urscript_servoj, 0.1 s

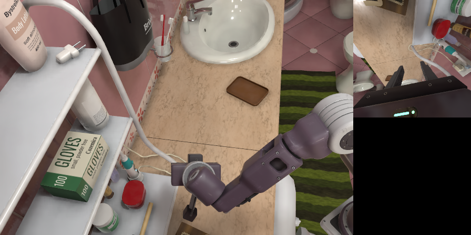R joints -43 25 26 109 -59 58 -43, 460 290 279, 58 -15 -80, 48 85 20, 53. Camera 94 427 1002, 58 -21 -79, -52 -84 -15
servoj([-0.7531, 0.4371, 0.4546, 1.9083, -1.0281, 1.0210, -0.7476])
rq_move(131)

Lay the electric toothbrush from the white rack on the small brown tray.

servoj([-0.8470, 0.5894, 0.4256, 1.7852, -1.1799, 1.0744, -0.7461])
